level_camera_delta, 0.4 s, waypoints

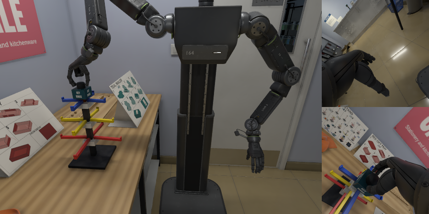R -331 215 757, 0 100 0, -100 0 8, 41, tips 13 13 104, 20 66 105, 5 66 105, -8 34 56, -18 32 50. L 452 670 795, 0 100 0, 8 0 100, 81, tips 13 10 103, 18 -89 104, 3 -90 105, -11 -90 102, -24 -88 86. Base. Camera 1386, -1 39 92, 100 2 0

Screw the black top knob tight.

R501500502500429500499t499500500i500500500m500500500r500500500l500500500 L500500500500500500500t500500500 B501500500
